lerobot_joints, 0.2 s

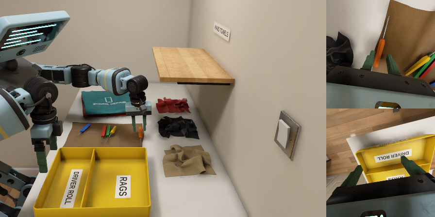R joints 162 81 -100 117 108 -111 39, 393 -420 161, 0 0 -100, 0 100 0, 110. L joints 128 -10 -86 30 85 -92 -51, 677 -4 41, 7 1 -100, -100 1 -7, 34. Torso joints 273. Base. Camera 627 -1196 661, 12 91 -40, 99 -10 5
{"right_j1.pos": 162.0, "right_j2.pos": 81.2, "right_j3.pos": -99.8, "right_j4.pos": 117.3, "right_j5.pos": 107.6, "right_j6.pos": -110.6, "right_j7.pos": 38.8, "right_grip.pos": 100, "left_j1.pos": 128.1, "left_j2.pos": -9.9, "left_j3.pos": -85.5, "left_j4.pos": 29.7, "left_j5.pos": 85.0, "left_j6.pos": -91.9, "left_j7.pos": -51.2, "left_grip.pos": 31, "t1.pos": 272.9, "forward.pos": 0.0, "left.pos": 0.0, "turn_left.pos": 0.0}

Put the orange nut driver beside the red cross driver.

{"right_j1.pos": 161.9, "right_j2.pos": 81.2, "right_j3.pos": -99.9, "right_j4.pos": 117.3, "right_j5.pos": 107.6, "right_j6.pos": -110.6, "right_j7.pos": 38.8, "right_grip.pos": 100, "left_j1.pos": 127.5, "left_j2.pos": -6.6, "left_j3.pos": -86.1, "left_j4.pos": 36.8, "left_j5.pos": 83.3, "left_j6.pos": -89.1, "left_j7.pos": -47.5, "left_grip.pos": 31, "t1.pos": 272.9, "forward.pos": -0.1, "left.pos": 0.1, "turn_left.pos": 0.0}
